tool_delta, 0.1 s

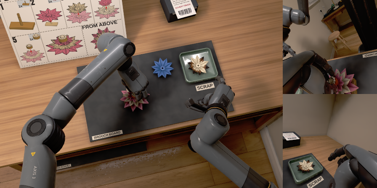R 246 1137 413, -16 90 41, 70 -19 69, 58, tips 16 -4 124, 28 97 125, 6 44 75, -13 40 66. L -10 1193 427, 4 100 -3, -71 5 70, 19, tips 17 -29 124, 25 -65 125, 6 -64 124, -13 -42 58. Camera 1280, 1 94 33, 100 -1 0

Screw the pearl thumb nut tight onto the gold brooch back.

R500500500500500500499t500500500i500499500m500500500r500500500 L500500500500499481504t500501500i500497500m500498500r500500500
